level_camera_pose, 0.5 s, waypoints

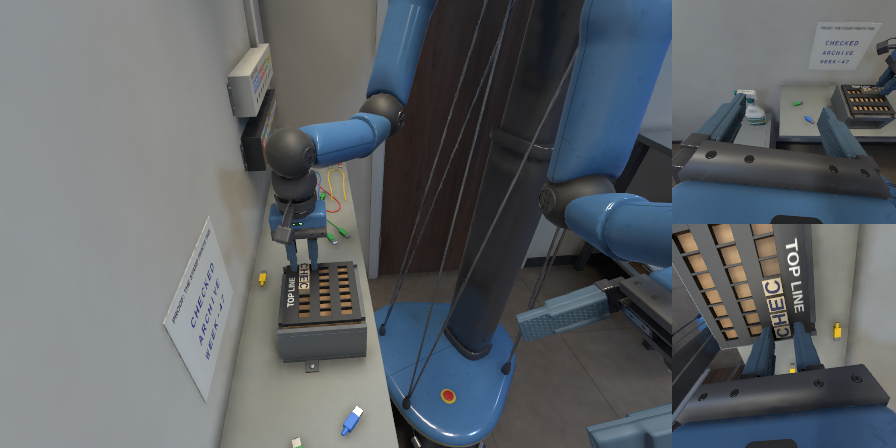R -76 438 477, 0 100 0, -100 0 -6, 27. L 173 260 146, -91 42 -6, 1 16 99, 94. Base. Camera 552, -2 59 80, 100 3 0
R481610369500600500400500494027 L543565286409542494501516599094 B500500500

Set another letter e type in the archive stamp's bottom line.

R481605371500600500400500494030 L543565286410543495502516599094
